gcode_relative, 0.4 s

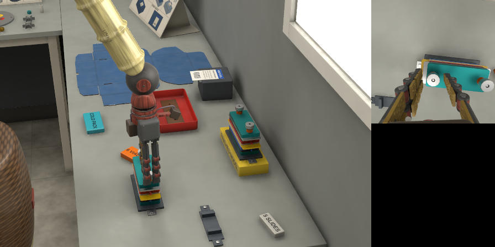R 511 -28 110, 1 0 -100, -16 99 0, 45. Base. Camera 361 -1373 1059, 16 84 -51, 98 -19 -1

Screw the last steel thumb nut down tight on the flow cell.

G91 G1 X-0.9 Y0.1 Z26.7 A0.0 B0.1 C0.2 S79.5
